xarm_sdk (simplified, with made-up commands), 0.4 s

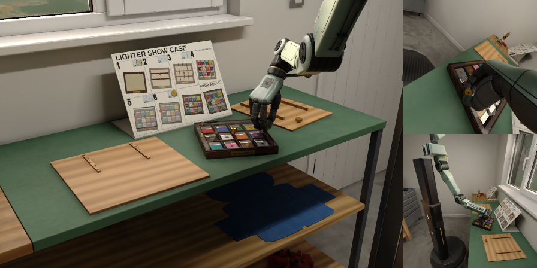R 230 -457 53, 0 0 -100, 64 77 0, 16, tips 20 38 148, 31 73 150, 8 73 150, -13 52 67. Base. Camera 339 965 629, 7 -91 -40, -100 -8 1
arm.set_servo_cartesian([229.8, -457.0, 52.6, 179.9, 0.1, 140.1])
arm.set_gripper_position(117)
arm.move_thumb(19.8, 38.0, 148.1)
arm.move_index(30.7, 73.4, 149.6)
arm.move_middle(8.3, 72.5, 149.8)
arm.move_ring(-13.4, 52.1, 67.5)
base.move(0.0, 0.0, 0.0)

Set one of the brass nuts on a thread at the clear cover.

arm.set_servo_cartesian([229.8, -458.0, 51.8, 180.1, 0.2, 116.8])
arm.set_gripper_position(6)
arm.move_thumb(20.5, 48.3, 145.3)
arm.move_index(29.6, 67.4, 147.7)
arm.move_middle(8.0, 66.5, 147.6)
arm.move_ring(-13.4, 52.2, 67.5)
base.move(0.1, 0.1, 0.0)
